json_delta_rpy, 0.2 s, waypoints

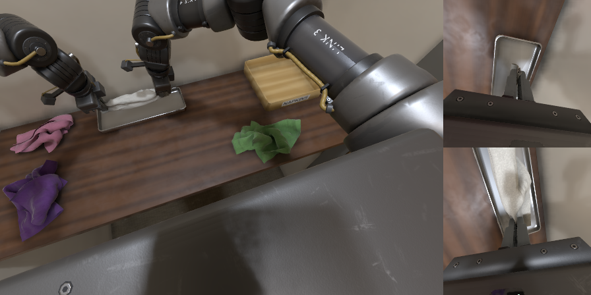R 649 14 95, 26 15 -96, 97 -1 26, 4. L 652 213 95, 26 -1 -97, 97 -1 26, 5. Base. Camera 110 -22 619, 43 -16 -89, -34 -94 0

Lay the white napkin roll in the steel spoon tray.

{"right": {"position": {"x": -0.9, "y": 0.1, "z": 2.4}, "rotation": {"roll": 0.0, "pitch": -5.8, "yaw": 0.0}, "grip": 0.04}, "left": {"position": {"x": -0.9, "y": 0.1, "z": 1.4}, "rotation": {"roll": 0.2, "pitch": -5.4, "yaw": 0.0}, "grip": 0.04}}
